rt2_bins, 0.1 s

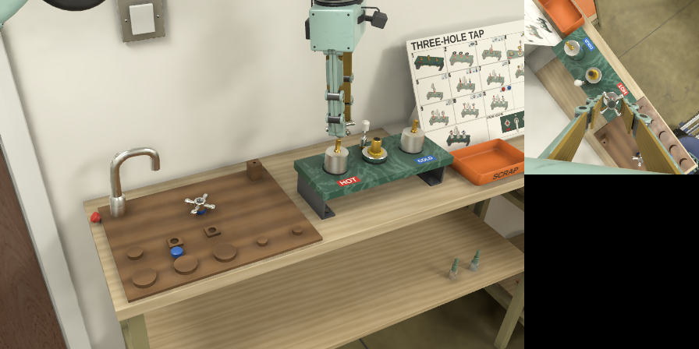R 1135 217 197, 7 -7 -99, -71 -71 0, 47. Camera 588 -576 720, 35 74 -57, 91 -42 1

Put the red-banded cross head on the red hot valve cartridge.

0 128 128 127 128 128 128 215
